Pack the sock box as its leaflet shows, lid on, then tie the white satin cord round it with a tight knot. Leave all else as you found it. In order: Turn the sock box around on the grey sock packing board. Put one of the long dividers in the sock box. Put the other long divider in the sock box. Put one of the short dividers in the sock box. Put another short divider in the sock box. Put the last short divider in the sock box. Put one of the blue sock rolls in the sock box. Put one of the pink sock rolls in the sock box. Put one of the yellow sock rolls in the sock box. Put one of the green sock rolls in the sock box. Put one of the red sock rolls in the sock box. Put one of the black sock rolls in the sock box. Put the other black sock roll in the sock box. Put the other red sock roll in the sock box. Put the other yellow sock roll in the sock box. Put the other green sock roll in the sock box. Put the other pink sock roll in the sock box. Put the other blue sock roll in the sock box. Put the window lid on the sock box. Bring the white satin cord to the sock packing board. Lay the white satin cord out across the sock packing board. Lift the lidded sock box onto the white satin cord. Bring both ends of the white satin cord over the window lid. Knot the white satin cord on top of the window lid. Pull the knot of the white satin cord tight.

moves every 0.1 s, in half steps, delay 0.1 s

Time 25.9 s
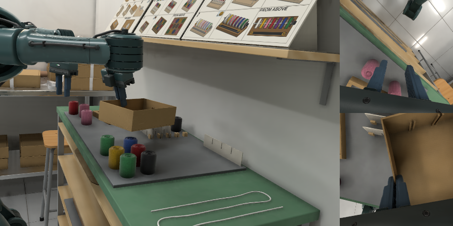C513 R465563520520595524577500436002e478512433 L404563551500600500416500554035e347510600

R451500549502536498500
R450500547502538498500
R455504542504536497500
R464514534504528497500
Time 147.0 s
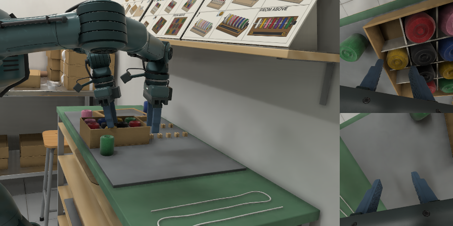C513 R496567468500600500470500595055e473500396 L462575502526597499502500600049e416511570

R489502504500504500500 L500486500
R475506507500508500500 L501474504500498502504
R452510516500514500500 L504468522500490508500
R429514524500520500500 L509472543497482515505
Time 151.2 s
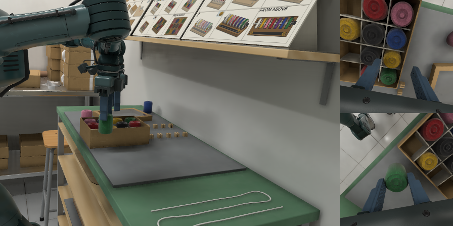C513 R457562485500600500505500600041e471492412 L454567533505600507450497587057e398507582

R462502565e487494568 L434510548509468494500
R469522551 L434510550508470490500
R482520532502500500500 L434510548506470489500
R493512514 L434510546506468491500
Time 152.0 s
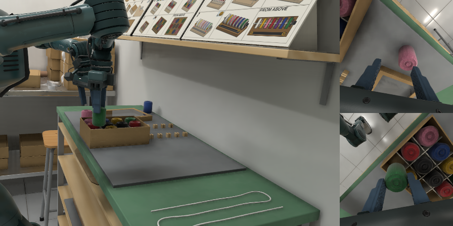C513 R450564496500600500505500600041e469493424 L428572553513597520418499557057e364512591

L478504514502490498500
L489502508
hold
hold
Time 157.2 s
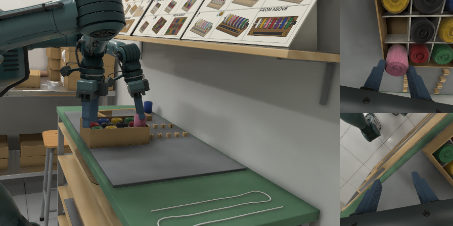C513 R451567467500600500504500600056e471492397 L484570515525597506476500597041e419509566

L498524498500502500514
L500512500500502500507
L500502500500500500500
L500500500
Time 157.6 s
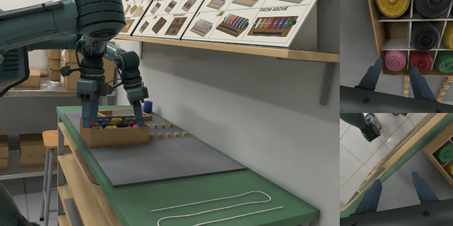C513 R451567467500600500504500600056e471492397 L484575515525597506477500597048e419511566

L500500500
hold
hold
L500488500
L501476504
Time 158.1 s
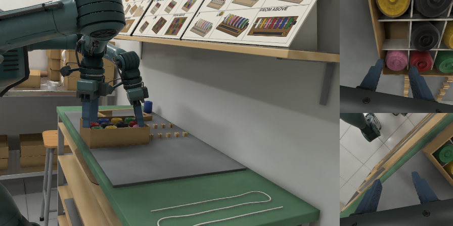C513 R451567467500600500504500600056e471492397 L484574514525597506476500597048e419511566

L500474529502494500500
L497480558502488500503
L497490586502482498500
L496498601504480497504
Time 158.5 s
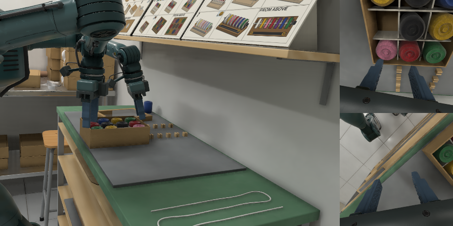C513 R451567467500600500504500600056e471492397 L484570525525596509469500595051e414509571

L493504607504478497500
L495504607504478497500
L495504609505478495500
L497502609507480493504e456498527
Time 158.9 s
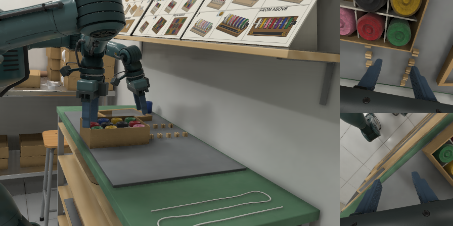C513 R451567467500600500504500600056e471492397 L483570546526596514456498590053e406510577

L497502609508480490500e456498525
L497502607506478491500e458504523
L495504607505478493500e465504517
L495504607503480495500
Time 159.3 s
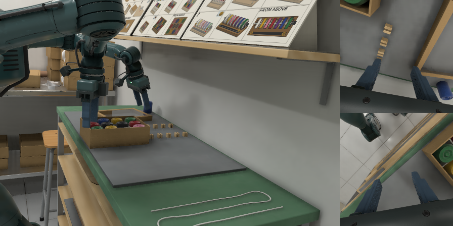C513 R451567467500600500504500600056e471492397 L482571569529593523442498581057e397510583

L495502607502480498500
L493502607500478500500
L492504605500478502500
L492504605502480500500
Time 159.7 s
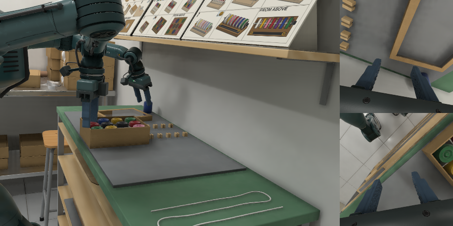C513 R451567467500600500504500600056e471493397 L481571592526593527430498571057e392511585

L494502605504480497500
L494502605503480495500
L497502596503482495500
L496502584503484495500
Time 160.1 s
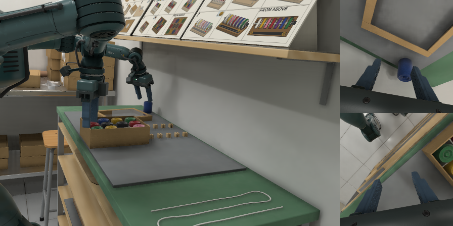C513 R451567467500600500504500600056e471493397 L479572615523592532420499560057e393513585

L497500558503488495500
L499500535504492497500
L499500516
hold
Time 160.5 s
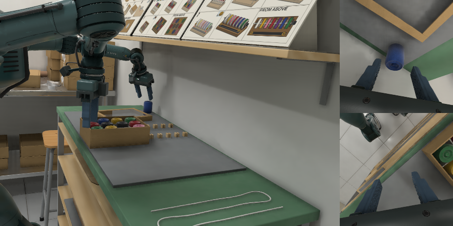C513 R451567467500600500504500600056e471493397 L479572626522591535416500554057e395515584

hold
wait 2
L502498500502504498500
L502500502503510495500
L501500504507516493500
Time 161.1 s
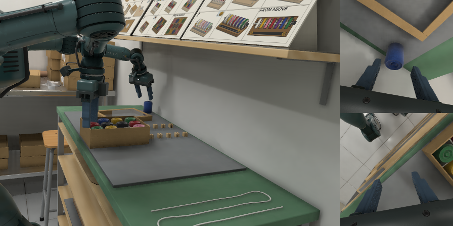C513 R451567467500600500504500600056e471493397 L479572626524590536417500555057e394515584

L501500506511522492500
L501500506512524489500
L503502504512524489500
L503502504511520492500
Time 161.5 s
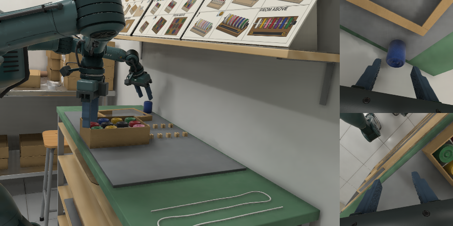C513 R451567467500600500504500600056e471493397 L479572627536585538426501568057e387516587

L500500502507512495500
L500500500504506497500
hold
hold
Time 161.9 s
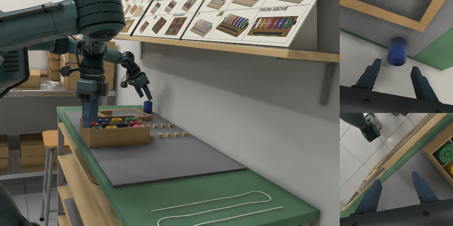C513 R451567467500600500504500600056e471493397 L480572628542582539432500573057e384516588

L505506503
L510514508
L517524513e525506491
L520530517e530508488
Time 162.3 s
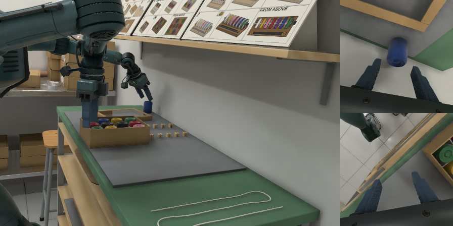C513 R451567467500600500504500600056e471493397 L481574628542582539432500574057e386517587

L517528513
L510518508
L505508505
L502502502
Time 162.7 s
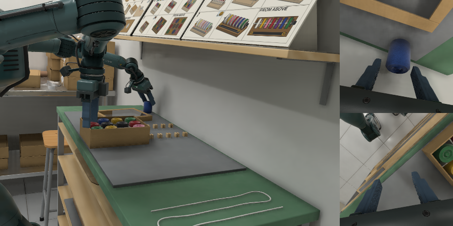C513 R451567467500600500504500600056e471492397 L484579631542582539432500573057e392519585

hold
L498500500500500500478
hold
hold
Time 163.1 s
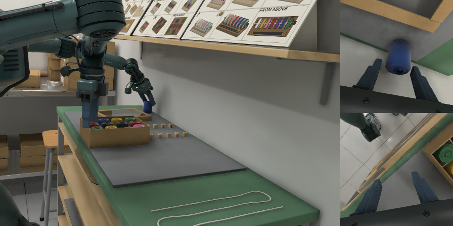C513 R451567467500600500504500600056e471492397 L484580631542582539432500574046e392519585

hold
hold
hold
L502488500500500500490
L501474496500502500500
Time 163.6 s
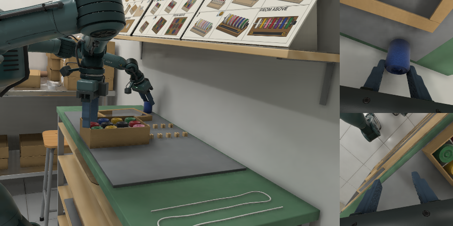C513 R451567467500600500504500600056e471492397 L484580631542582539432500574041e392519585

L499460474500508500500
L495454446502514498500
L497450423505518493500
L496450409506524489500
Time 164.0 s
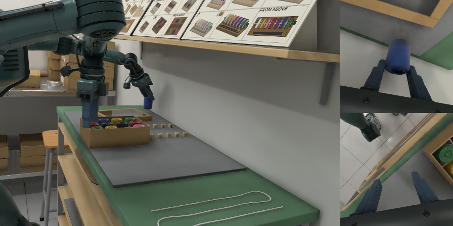C513 R451567467500600500504500600056e471492397 L484572626545581537436500577041e387515587

L497452403507526486500
L497456401508526488500
L495468395505526495500
L493480391501526504500
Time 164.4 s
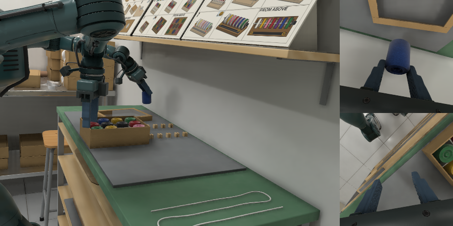C513 R451567467500600500504500600056e471492397 L483562606558575533451500587041e376513590

L490492388496526513500e504488499
L488500386494526520500e518486496
L488502386490526520500e526486495
L488504386490526520500e531486492
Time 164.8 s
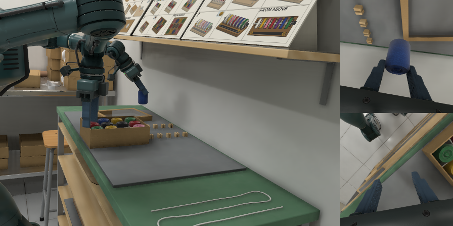C513 R451567467500600500504500600056e471492397 L480559579556581519471498596041e378510589

L490502388494526511500
L490502388496526503500
L490498390498526498500
L490500388500528498500
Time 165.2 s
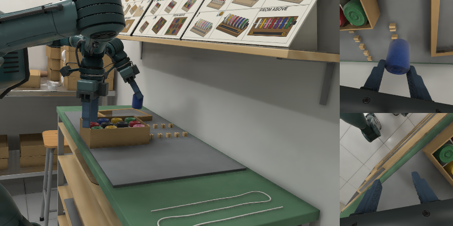C513 R451567467500600500504500600056e471493396 L478559555553585505490500599041e383509588

L492500387499528496500
L492498389499528496500
L490498390499526496500
L491500392499526496500e549492480
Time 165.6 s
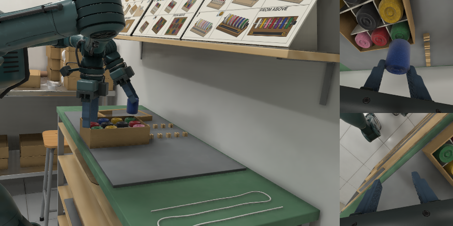C513 R451567467500600500504500600056e471493397 L475559531555583494510500599041e392509585

L490506400498524498500
L491510416498522498500
L494512440500516498500
L497508464500510498500
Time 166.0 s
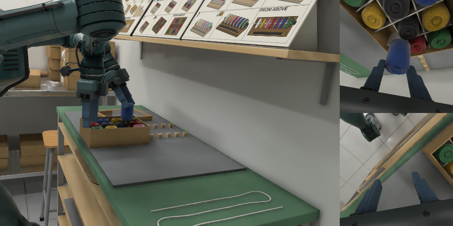C513 R451567467500600500504500600056e471492397 L474561513555582485525500597041e399508581

L497506484
hold
hold
hold
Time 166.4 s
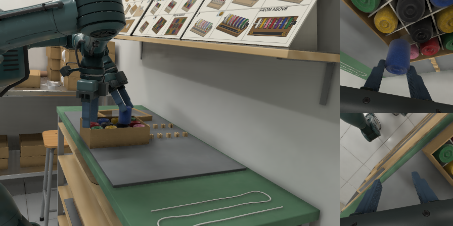C513 R451567467500600500504500600056e471492397 L473562508555582483529500596041e402509580

L504508499
L508516498
L505528497
L502536498
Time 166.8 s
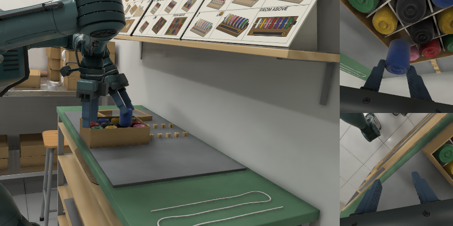C513 R451567467500600500504500600056e471492397 L474565507555582483529500596041e403511579

L498540500
L498540500
L500534502
L500524500500498500514
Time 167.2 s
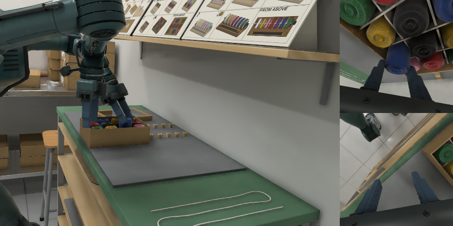C513 R451567467500600500504500600056e471492397 L474573508555582483529500596041e404515579

L500514500500500500508
L500504500
L498502500500500500500
hold
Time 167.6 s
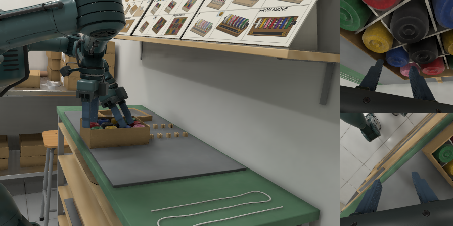C513 R451567467500600500504500600056e471492397 L474575508555582483529500596049e404516579

hold
L500492498
L500480498
L502472500
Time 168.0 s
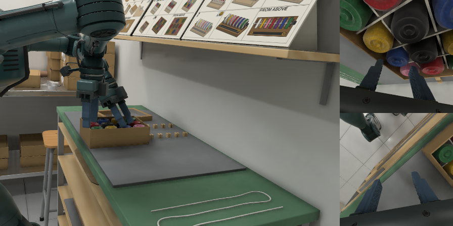C513 R451567467500600500504500600056e471492397 L474573507555582483529500596049e404515579

L502474502
L500484500
L500494500
hold
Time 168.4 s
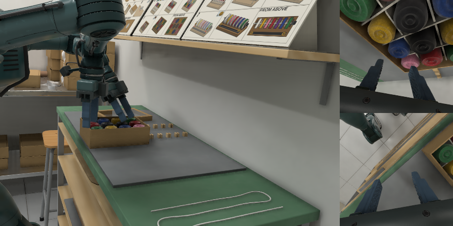C513 R451567467500600500504500600056e471492397 L474569507555582483529500596049e403514579

hold
B500502503
B500507512
B500514524
B499521535
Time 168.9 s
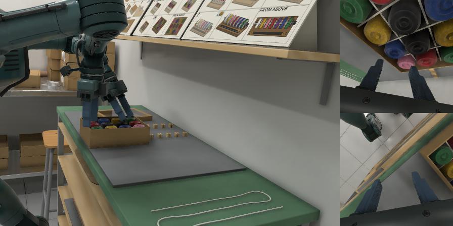C513 R450567472500600500501500600056e472492403 L471569513555582485526500597049e398514583

B499527544
B499531551
B499533555
B499533556
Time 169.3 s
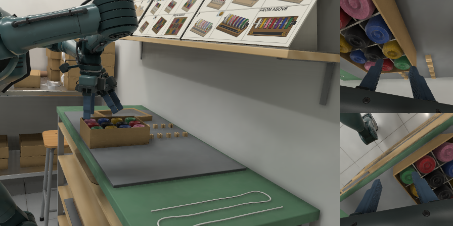C513 R442567496500600500486500599056e474492431 L457570540557582493511500599049e375514598

B499531553
B499528547
B499523538
B499517528
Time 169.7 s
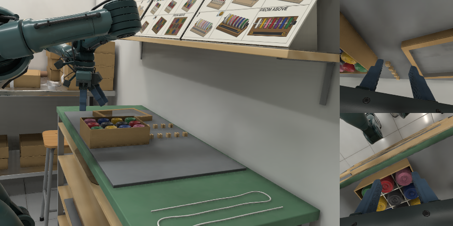C513 R431567516500600500473500596056e473492452 L441570562558582501498500600049e355514607

B500509516
hold
hold
hold
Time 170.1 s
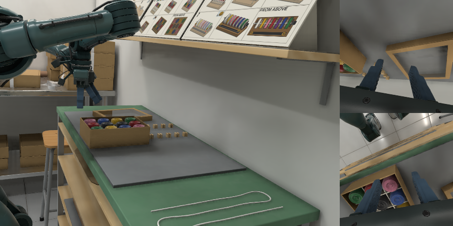C513 R428567522500600500469500595056e471492463 L436570568557582503494500600049e344514611

hold
hold
hold
hold
R505502505500504502496 L499502504496496501500
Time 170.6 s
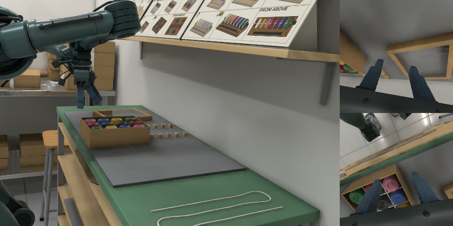C513 R428567521500600500469500595056e471492462 L436570567557582503494500600049e345514610

R511504514502510502486 L500502508493490504505
R522510526503520504500 L499504516487480505500
R529514535504526507486 L500506520483474505506
R535516542506532509500 L499508525479472506500
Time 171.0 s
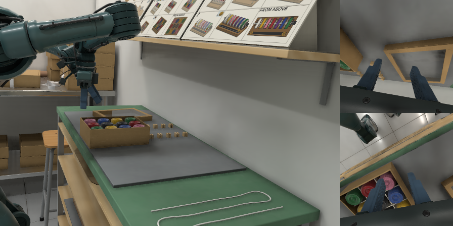C513 R432569527497600502482498598034e472495463 L436570570555584503481509598058e344514611

R538514546507534507484 L499508525479472506504
R538516548505534507500 L498508523479472508500
R538516548506534509487 L500508522479470508503
R540516547506534509500 L501508524479470506500
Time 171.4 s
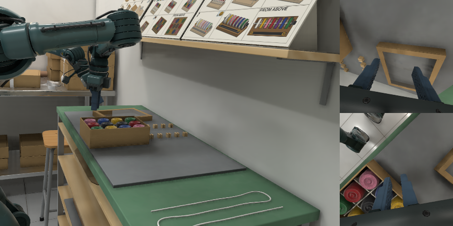C513 R440573537492599507508493599009e473500464 L436572575549587500460522589065e343516611

R540514547507536507491 L499508525479470506504
R538516548505534507500e497514517 L499506525479470506500
R538516548504534509500e497516517 L498506523479472508504
R540516547504534511500e497520517 L498508523479472508500
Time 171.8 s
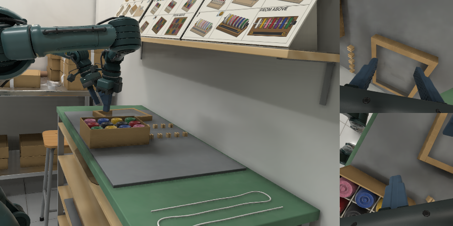C513 R447576545489599513530491595000e473502466 L435573580546589497443532576072e341517611

R540516547505534513500 L500508522479470506504
R540516547504534511500 L500506522479470506500
R538514548502534512500 L500506522479472506503
R538514548502532512500 L498508523479472508500
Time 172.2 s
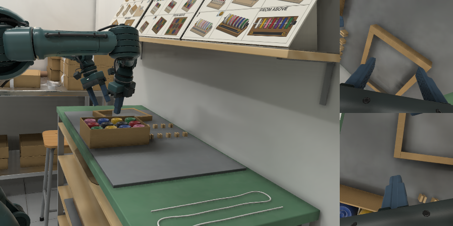C513 R457580557483597519557494582000e471509472 L435575585542590491425540553080e340519611

R538516546503532514500 L498508523479470508500
R537514544504532511500 L499506525482470510500
R534514540504530509500 L499506525484470511500
R526510529502522508500 L498506523486468511500
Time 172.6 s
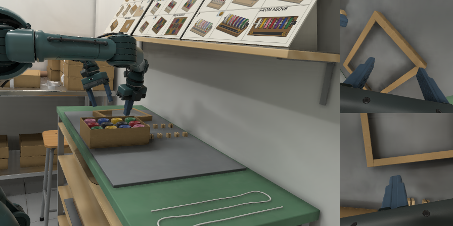C513 R464582565480595525573498568000e470513477 L435576590538591487414541532080e340520611

R516506519501514506500 L498508523486468513500
R506502509 L500508522486470513500e510496498
L501506524486470513500e510496498
R502500500 L499506525486468513500e508498498
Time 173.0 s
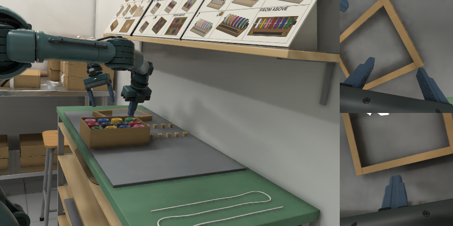C513 R466584569478594527579500562000e468516480 L435578595533593486406534507080e342520611

L499508525484468513500e508502498
L499506525486468511500e508502498
L498506523486468511500e508502498
L498506523486470513500e512500498
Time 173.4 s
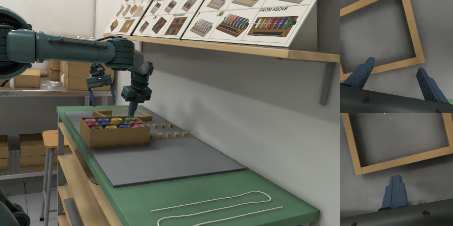C513 R466584569479594527579500562000e468516480 L435579600528594482405525480080e344520610

L500508522486470513500
L500506522486468513500
L498506523486468513500
L498506523486470513500
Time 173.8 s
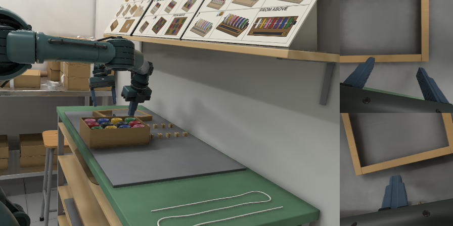C513 R466584569479594527579500562000e468516480 L435581606523595477412511454080e348521610

L500506522486472511500
L501504516489478508500
L500502510493484505500
L499502506
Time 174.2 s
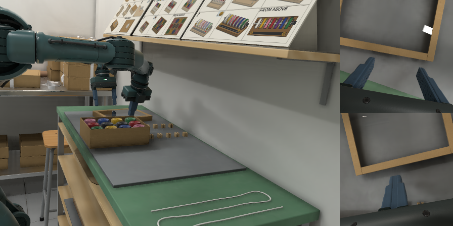C513 R466584569479594527579500562000e468516480 L435582609521594473420501440080e350521609

hold
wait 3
L500500500
L502500498
R502500498
